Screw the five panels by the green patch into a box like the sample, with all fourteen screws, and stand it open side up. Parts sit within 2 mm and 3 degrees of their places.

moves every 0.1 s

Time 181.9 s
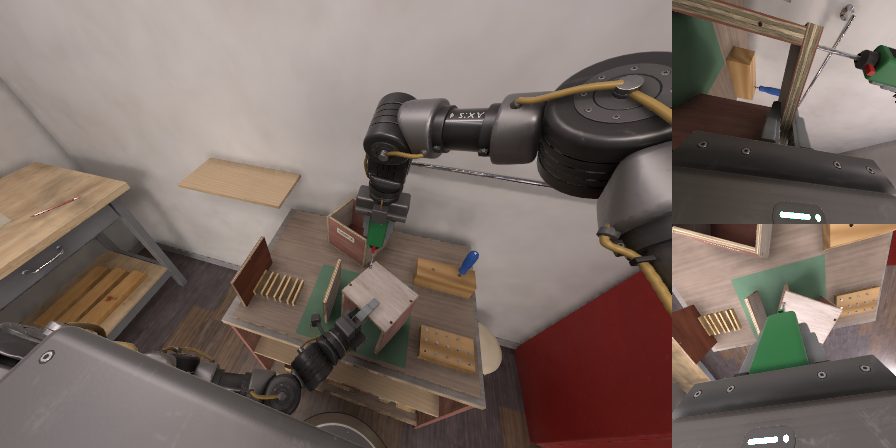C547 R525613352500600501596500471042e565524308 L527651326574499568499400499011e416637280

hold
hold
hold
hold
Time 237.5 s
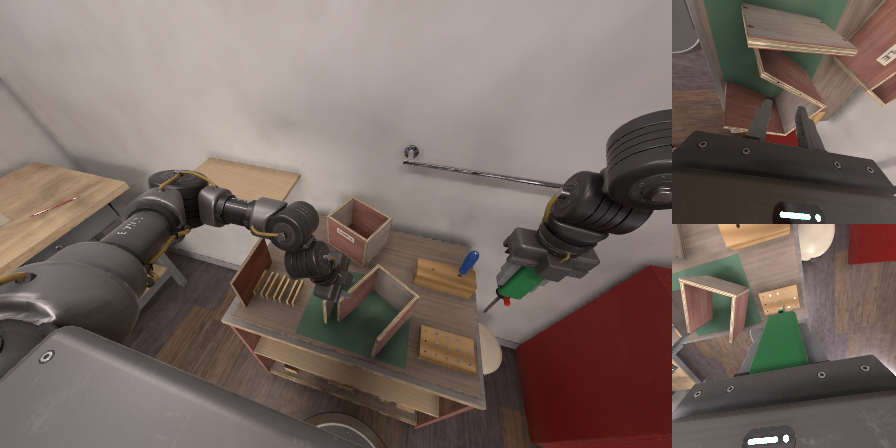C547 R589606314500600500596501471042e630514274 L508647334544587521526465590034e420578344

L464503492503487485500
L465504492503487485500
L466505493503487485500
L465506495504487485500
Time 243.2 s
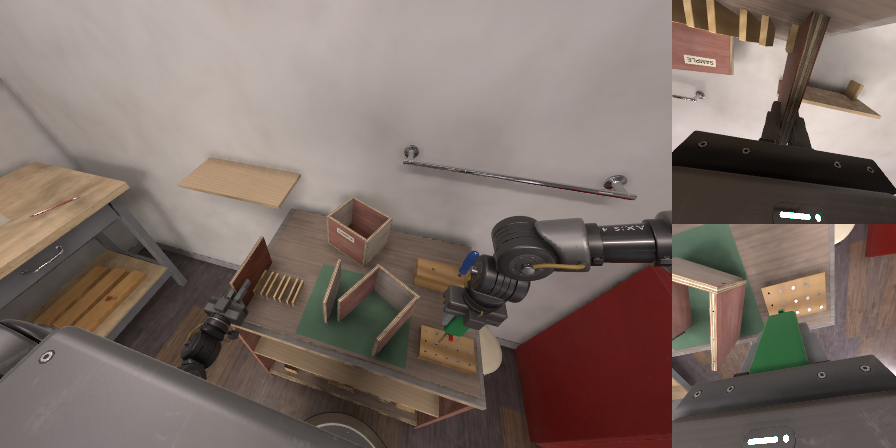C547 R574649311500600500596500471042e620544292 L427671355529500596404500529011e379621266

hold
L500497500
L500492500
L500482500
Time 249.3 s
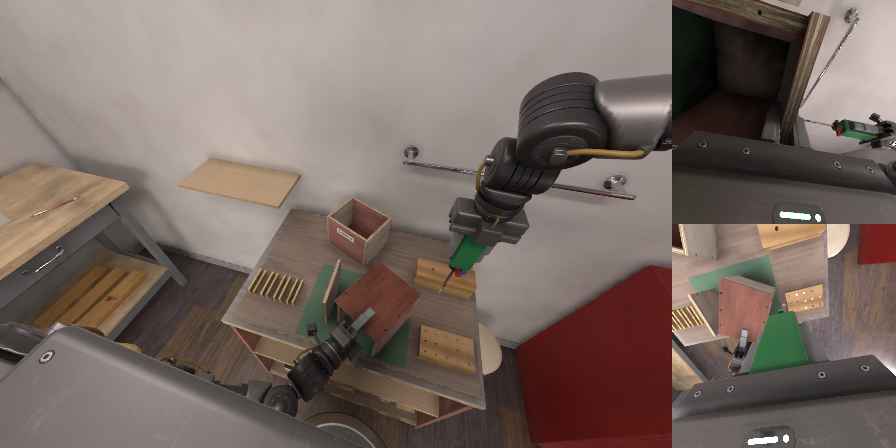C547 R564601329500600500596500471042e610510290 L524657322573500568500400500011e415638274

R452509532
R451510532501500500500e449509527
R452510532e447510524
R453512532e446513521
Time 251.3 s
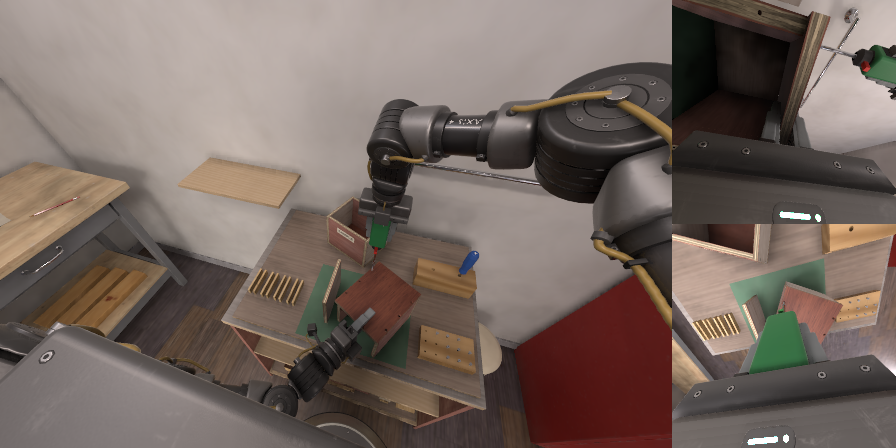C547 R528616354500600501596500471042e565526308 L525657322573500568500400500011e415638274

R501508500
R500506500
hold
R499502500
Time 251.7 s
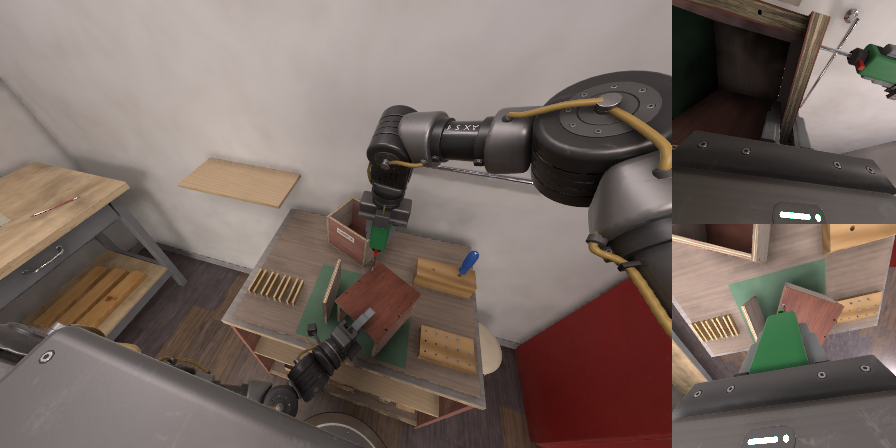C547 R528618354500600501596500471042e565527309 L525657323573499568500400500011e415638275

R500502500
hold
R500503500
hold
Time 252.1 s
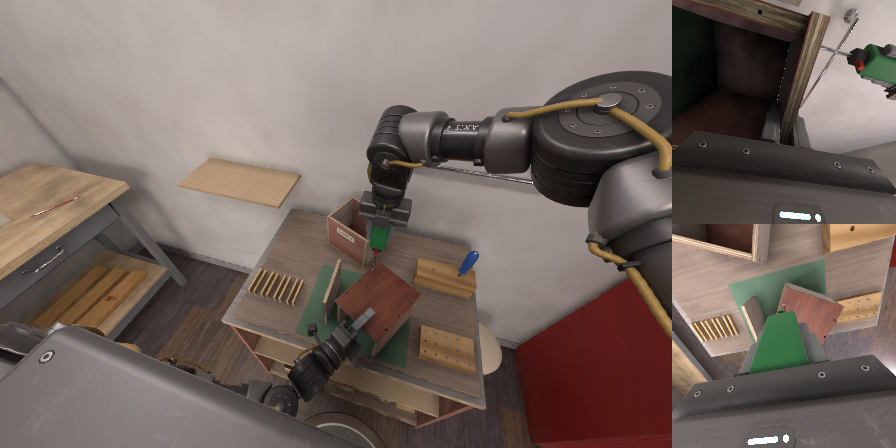C547 R528618354500600501596500471042e565527309 L525657323573499568500400500011e415638275

hold
R501504501
hold
R501505501
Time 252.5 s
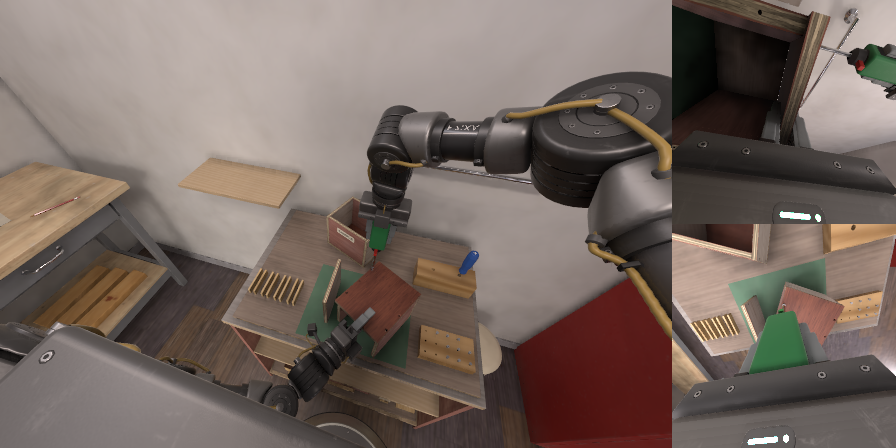C547 R528618354499600501596501471042e566527309 L525657323573499568500400500011e415638275

hold
hold
hold
R500506501
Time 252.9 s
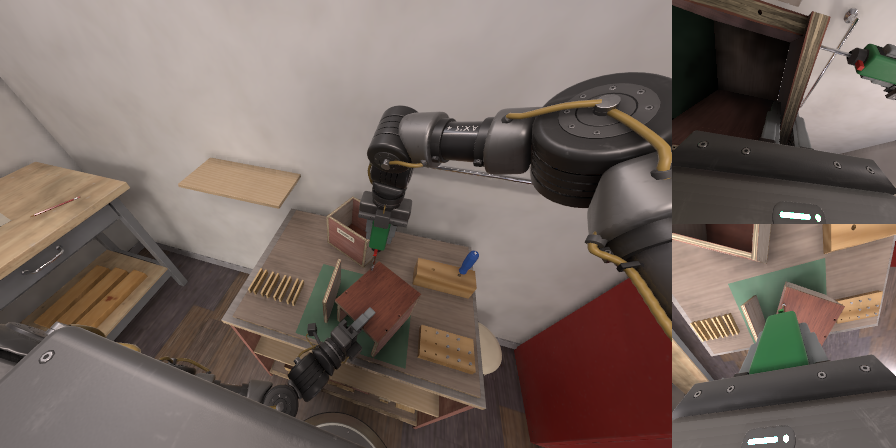C547 R528619354499600501596501471042e566528309 L525657323573499568500400500011e415638275

R500507501
R501508501 L500501501
R501509501
hold
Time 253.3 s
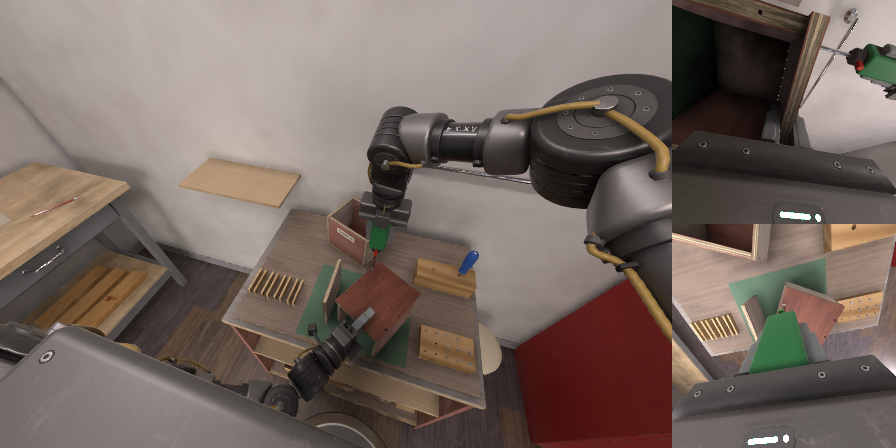C547 R528619355499600501596501471042e566528310 L525657323573499568500400500011e415638275

R501510502
hold
R500510501
R500510501
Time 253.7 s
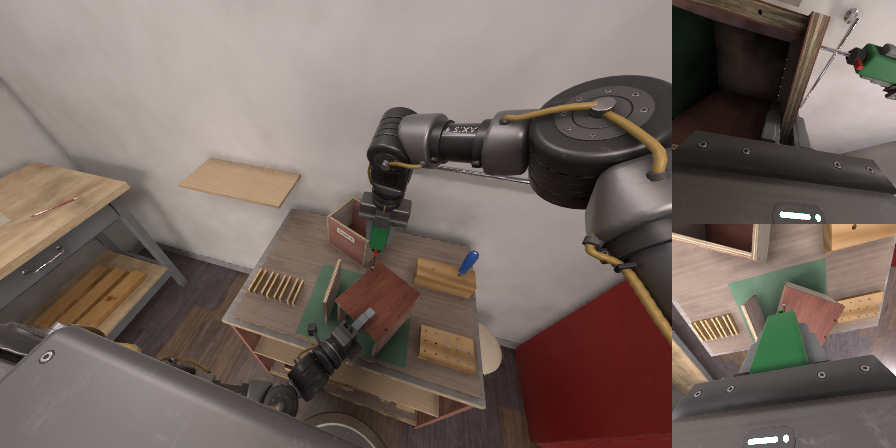C547 R528619355500600501596501471042e565528310 L525657323573500568500400500011e415638275

hold
R501510502
R501510502
hold
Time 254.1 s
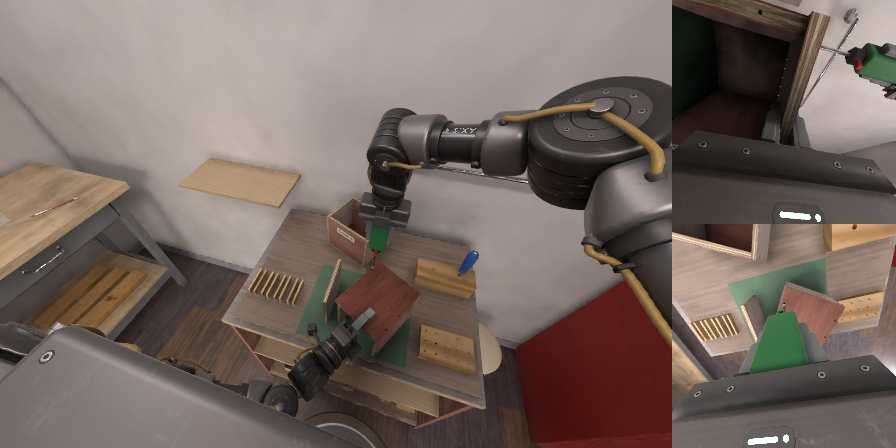C547 R528620355499600500596501472042e565528310 L525657323573500568500400500011e415638275

R501510501
R501510501
R501510501
hold
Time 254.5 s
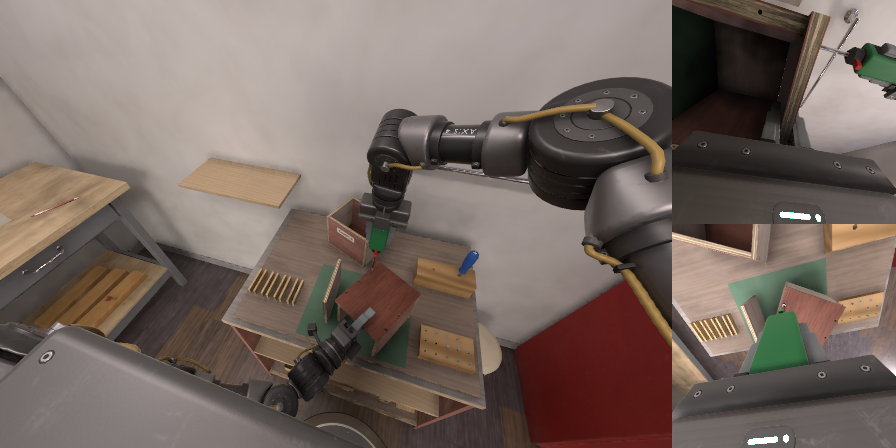C547 R528620355499600501596501472042e565529310 L525657323573500568500400500011e415638275

R500510501
hold
R501510502
R501510502
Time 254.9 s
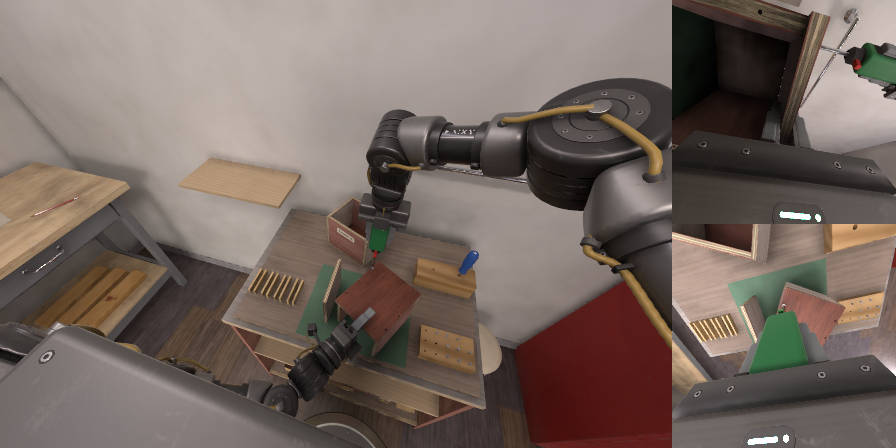C547 R528620355499600500596501472042e565529310 L525657323573500568500400500011e415638275

hold
R501511501
hold
hold
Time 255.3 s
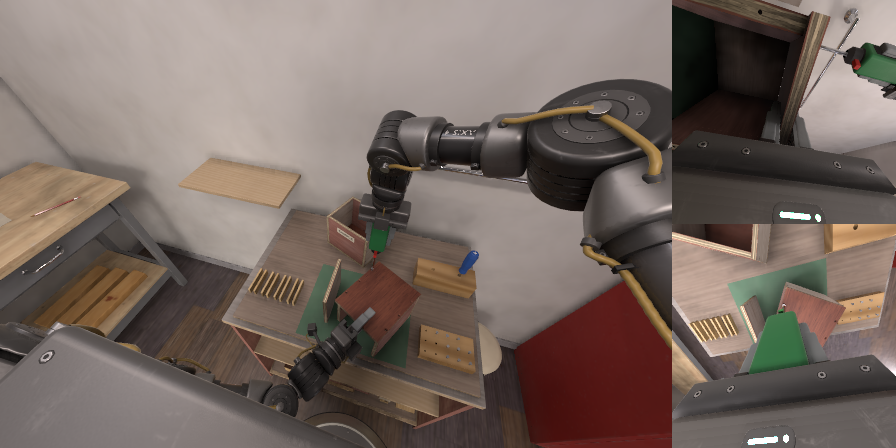C547 R528620355499600501596501472042e565529310 L525657323573500568500400500011e415638275

hold
R500511501
hold
R501511501
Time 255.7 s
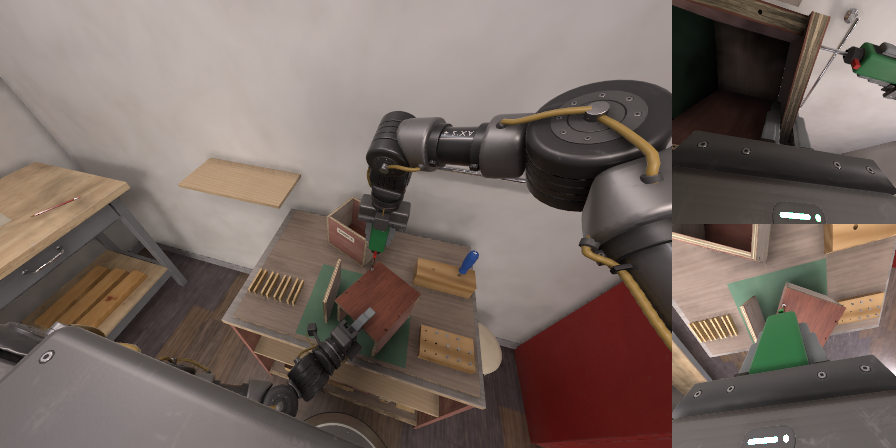C547 R528621355500600501596501472042e565529310 L525657323573500568500400500011e415638275

hold
R501511501
hold
R501511501
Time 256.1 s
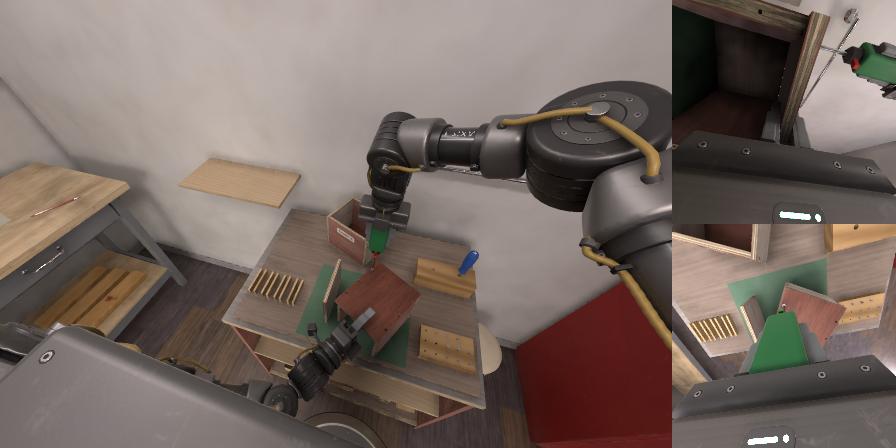C547 R528621355499600501596501472042e565529310 L525657323573500568500400500011e415638275

hold
R501511502
hold
R501512501
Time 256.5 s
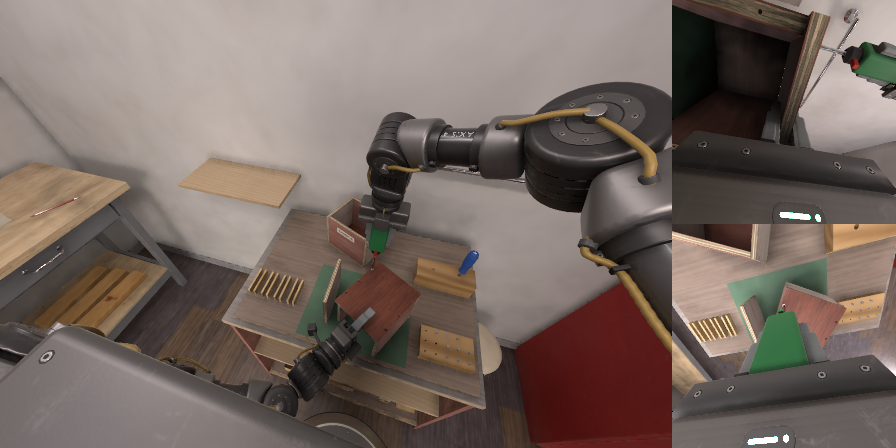C547 R528621355499600500596501472042e565530310 L525657323573500568500400500011e415638275

hold
hold
R501512502
hold
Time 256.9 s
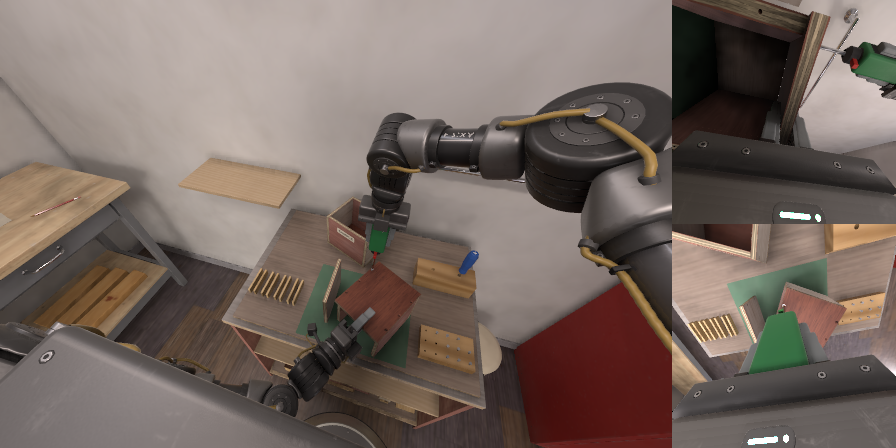C547 R528621355499600501596501472042e565530310 L525657323573500568500400500011e415638275

hold
R501512501
hold
R501512501
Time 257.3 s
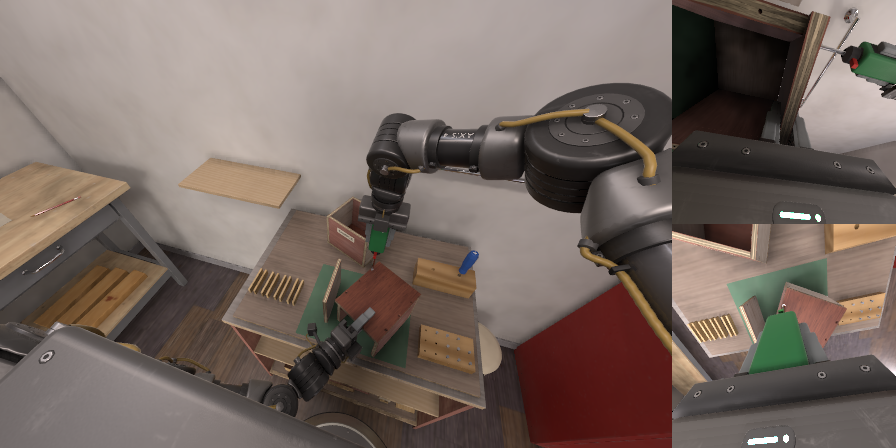C547 R528622355499600501596501472042e565530310 L525657323573500568500400500011e415638275

hold
R501513502
hold
hold
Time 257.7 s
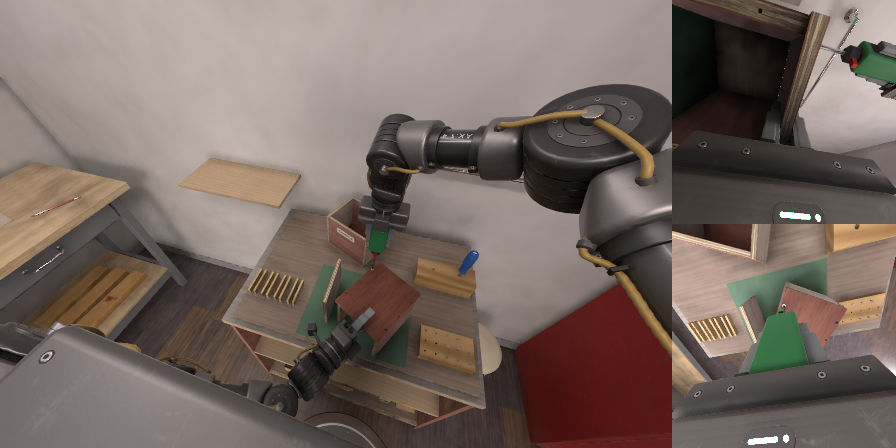C547 R528622355500600501596501472042e565530310 L525657323573500568500400500011e415638275

R501513501
hold
hold
hold
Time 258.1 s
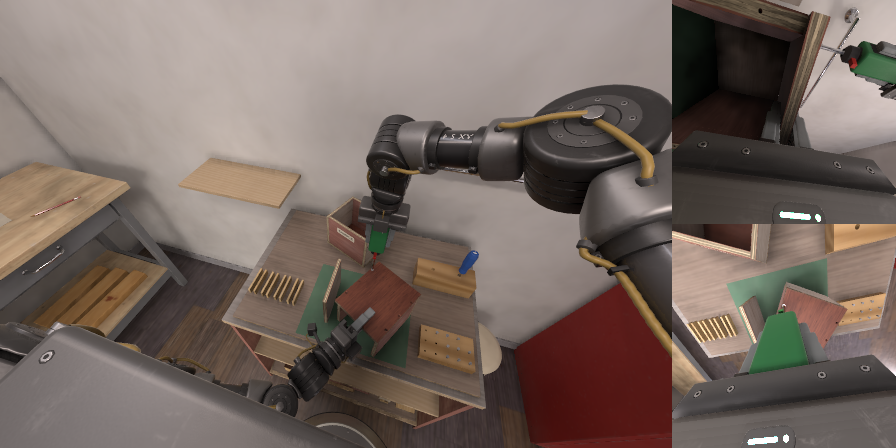C547 R528622355500600501596501472042e565530310 L525657323573500568500400500011e415638275

hold
hold
hold
hold
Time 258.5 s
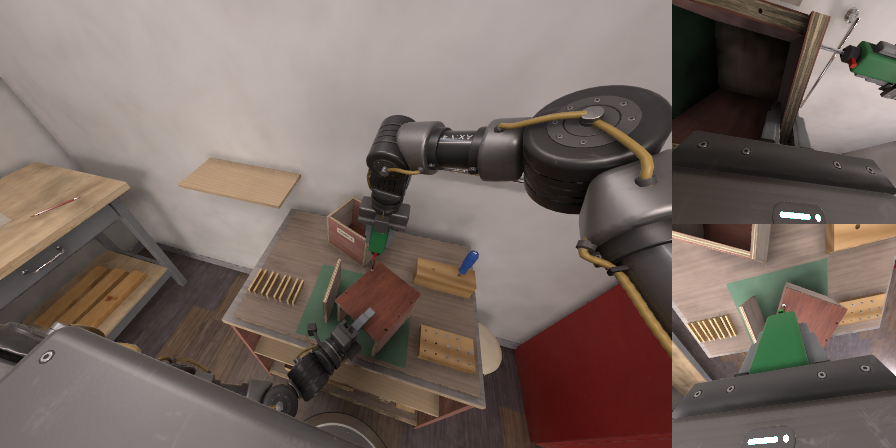C547 R528622355499600501596501472042e565530310 L525657323573500568500400500011e415638275

hold
hold
R501507501
R501502500 L500501501
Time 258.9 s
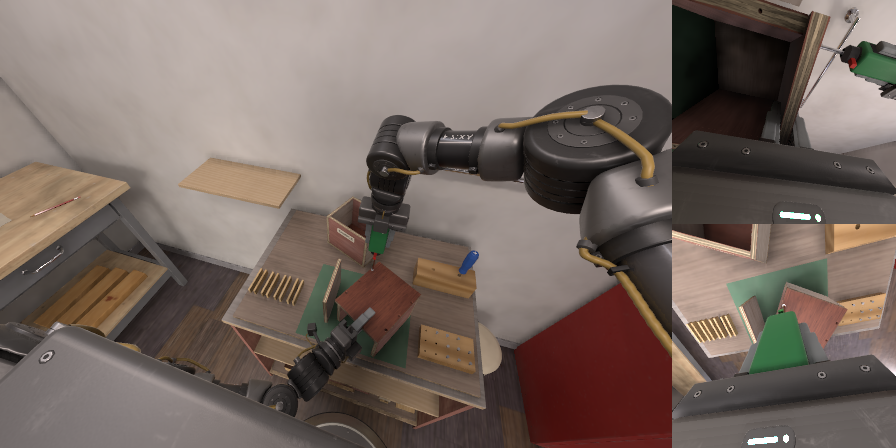C547 R528622355500600501596501472042e565530310 L525657323573500568500400500011e415638275

R503493498
R507484495 L500501500
R519478486
R529479477
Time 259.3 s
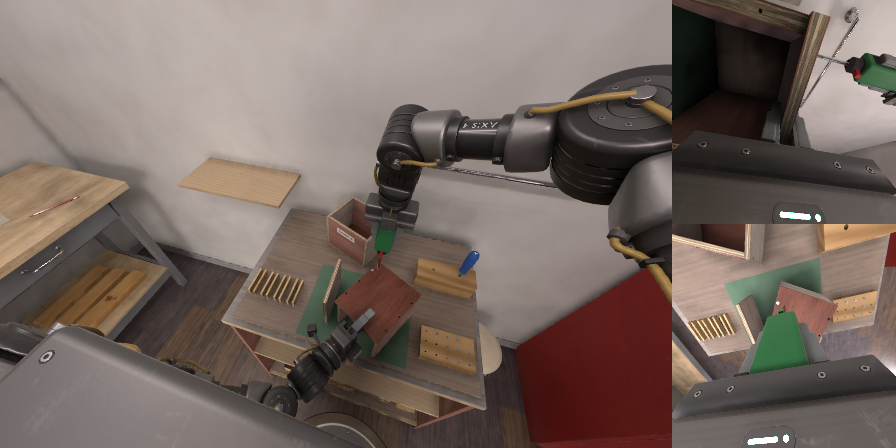C547 R532616350500600501596500471042e571526308 L525657322573500568500400500011e415638274

R540486470e551480487
R547492466
R548500465
R547506466
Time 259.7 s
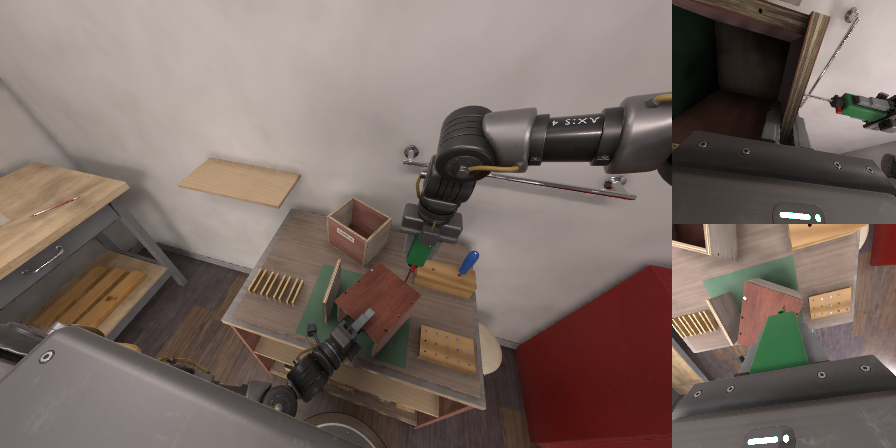C547 R550614337500600501596501471042e592520302 L524657322573500568500400500011e414638274

R545515466
R543522468
R538532472e536518486
R533540475e530524489
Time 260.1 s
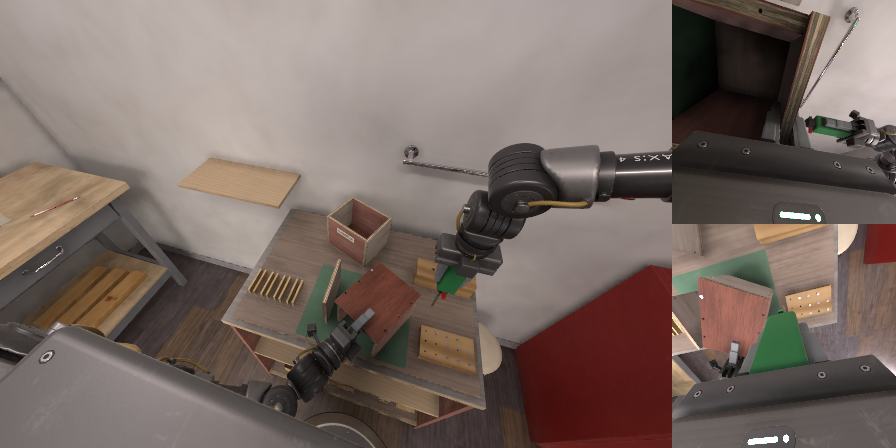C547 R567625325500600501596501471042e611525295 L524657322573500568500400500011e414638274

R527547480e523531493
R521549484e517535496
R514546489e510533499
R509537493e505527500 Le502500503
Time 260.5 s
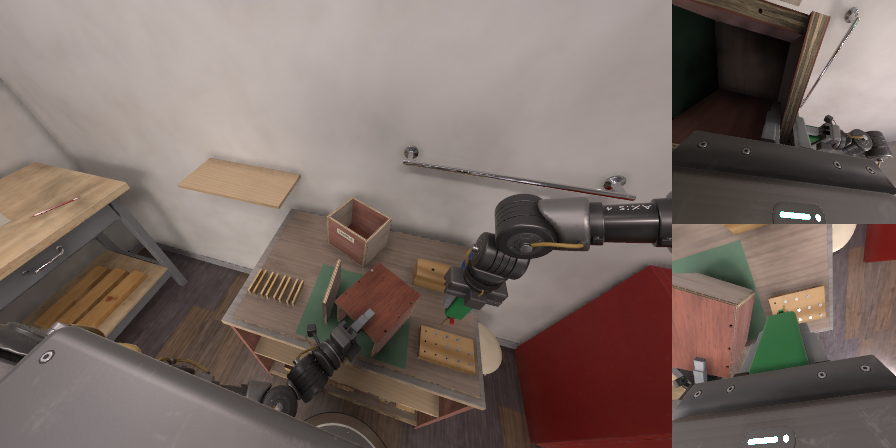C547 R575645319500600501596501471042e618538293 L524657322573500568500400500011e414638274

R504523497
R501510499
hold
hold
hold
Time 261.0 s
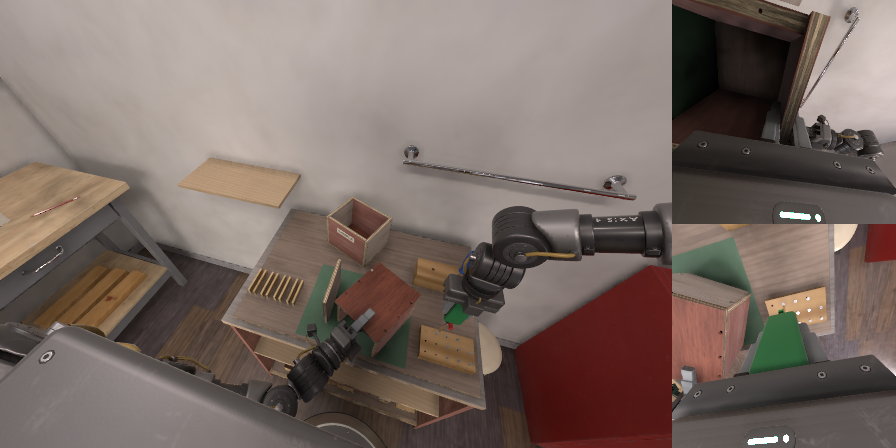C547 R576649318500600501596501471042e619543293 L524657322573500568500400500011e415638275

R500500501
R499503501
R499506501
R500508501
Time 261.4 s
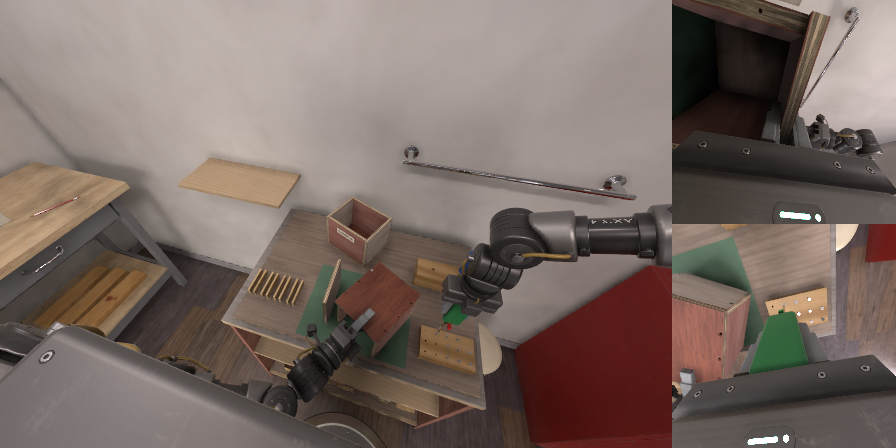C547 R576651319500600501596500471042e618544294 L524657322573500568500400500011e415638275

R500508501 L500501501
R500506500
R500505500
hold
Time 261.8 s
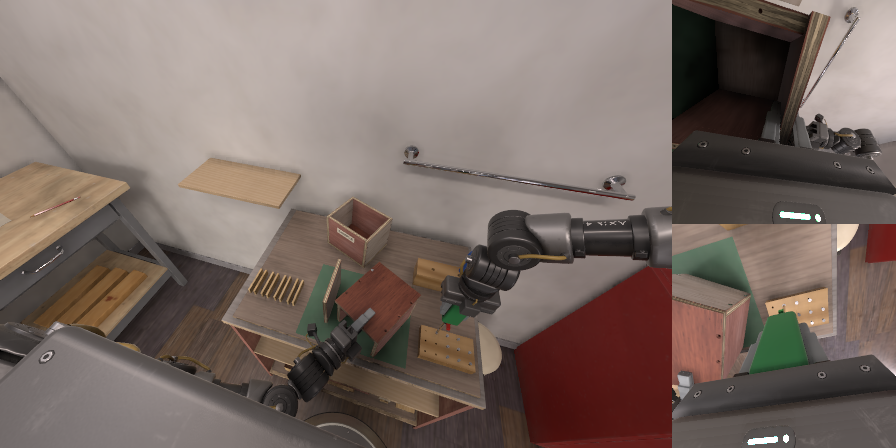C547 R576652319500600501596500471042e618546294 L525657323573500568500400500011e415638276

R501504500
R501500500
R500488500
R499475500
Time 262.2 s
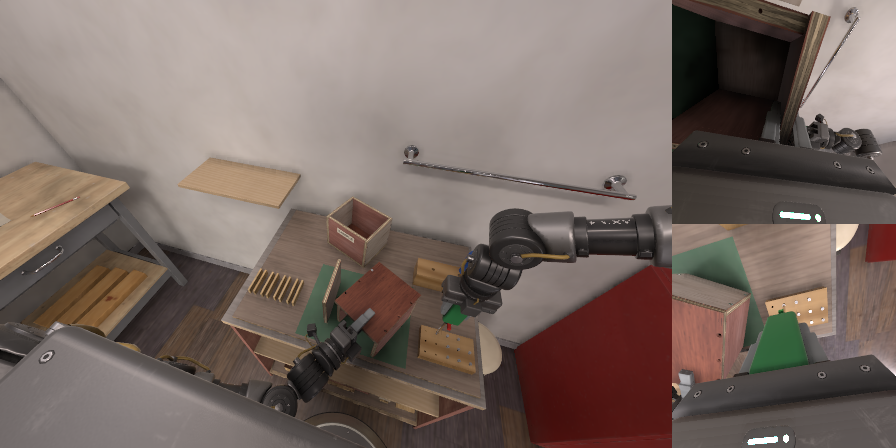C547 R575649319500600501596501471042e618545294 L524657322573500568500400500011e415638275

R496460499 L500501500
R493451498e499462495
R487446498e495459496
R480445497e490458497
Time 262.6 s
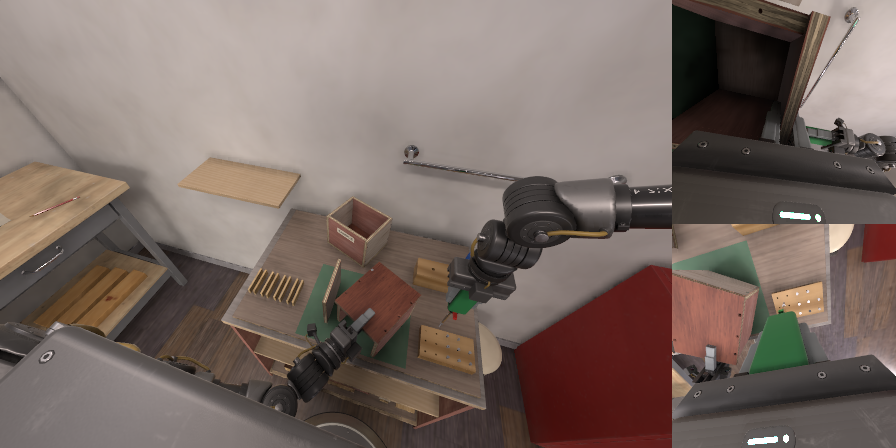C547 R572630318500600501596501471042e618531292 L524657322573500568500400500011e415638275

R472449494e482462501
R464454492e476465504
R455463491e469472509
R449473490e463479513
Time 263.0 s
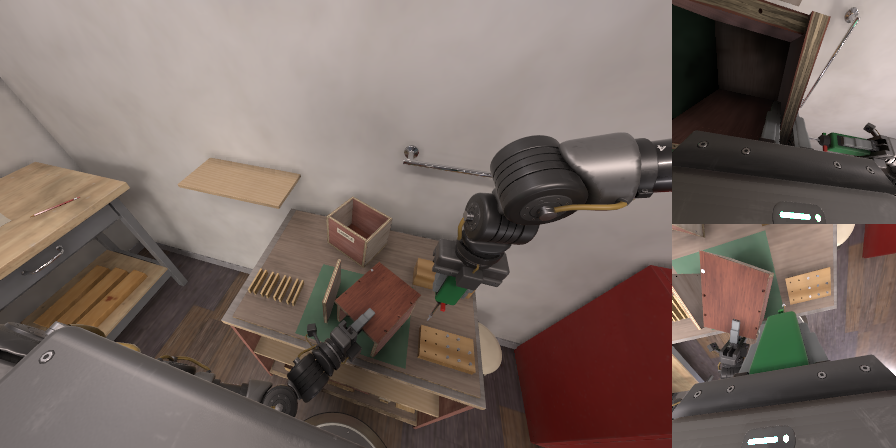C547 R557613315500600501596500471042e609517293 L524657322573500568500400500011e415638275

R445485489e457488517
R445494489e454494518
R452501489e458500516
R462503492e467503512
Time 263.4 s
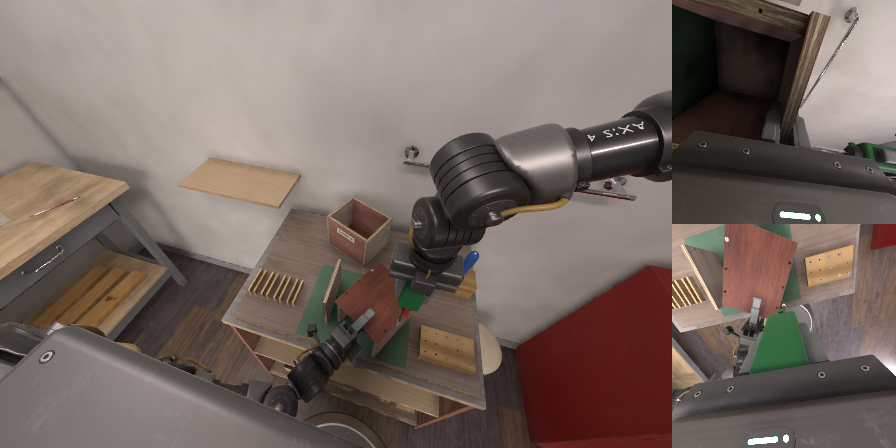C547 R536611310500600501596500471042e592514300 L525657322573500568500400500011e415638275

R478503495e481503507
R491501498e491501503
Re499500500
hold
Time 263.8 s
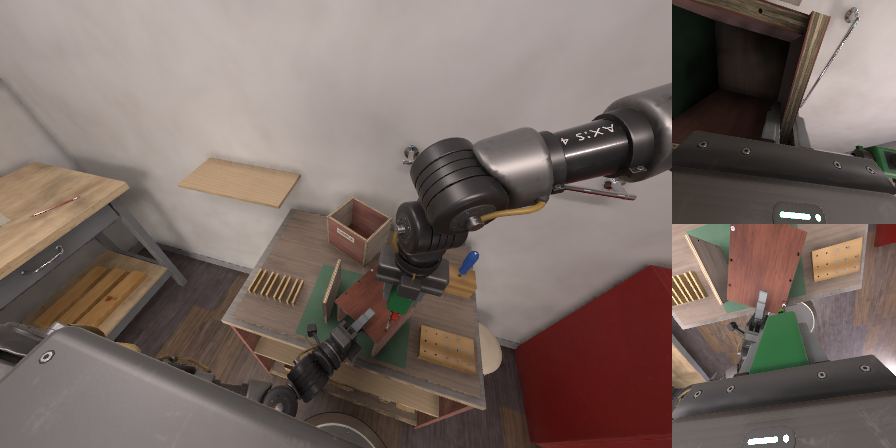C547 R532612309500600501596500471042e586515302 L524657322573500568500400500011e415638275

R500499500
hold
hold
R500501500
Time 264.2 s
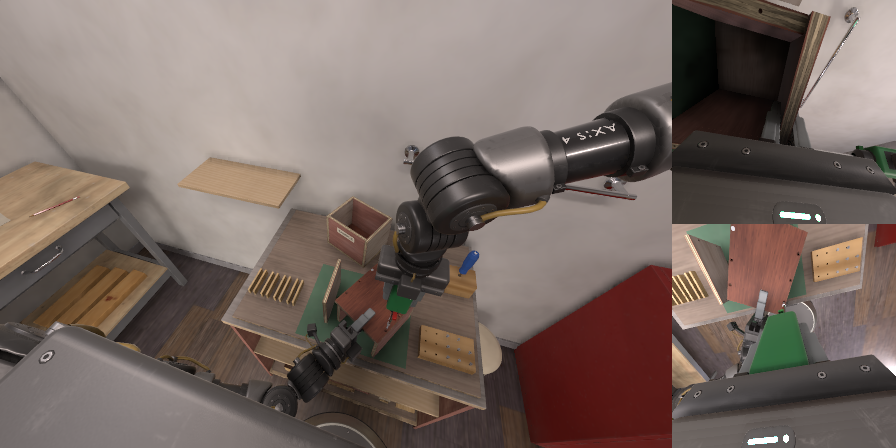C547 R532612309500600501596500471042e586515302 L525657322573500568500400500011e415638275

R500504500
R499507500
R499510500
R500511500
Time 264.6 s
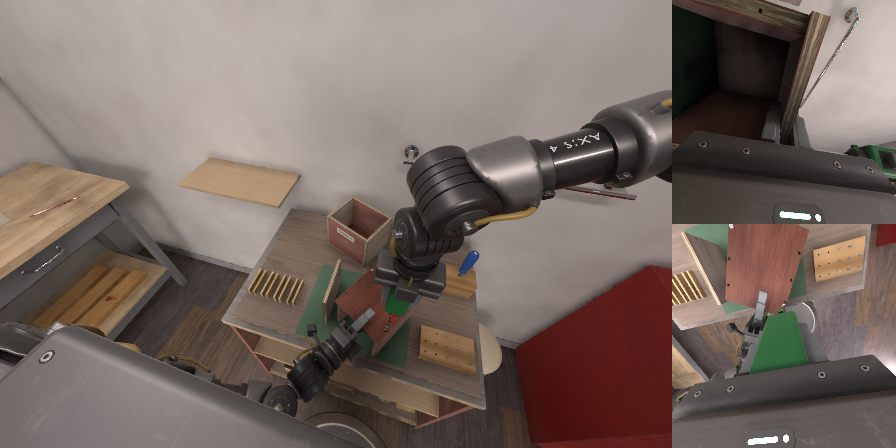C547 R531615309500600501596500471042e586517303 L525657322573500568500400500011e415638275

R500510500
R500508500
R500506500
L500501501
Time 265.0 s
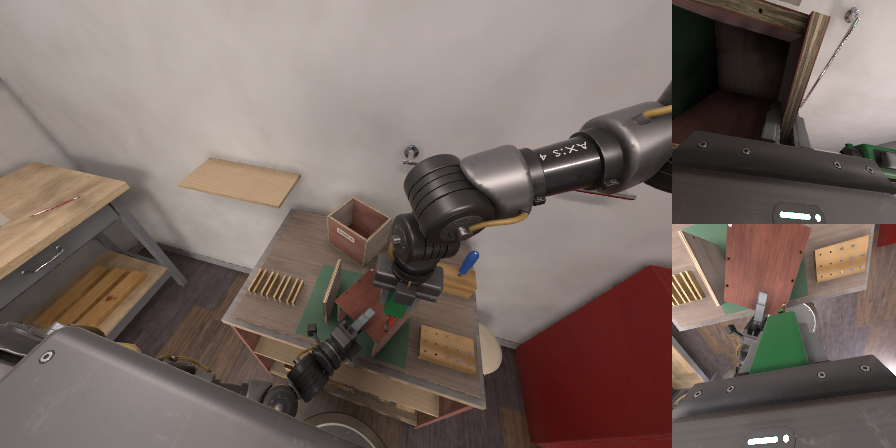C547 R531618310499600501596501471042e586520304 L525657322573500568500400500011e415638276

R502505500
hold
hold
R502506500
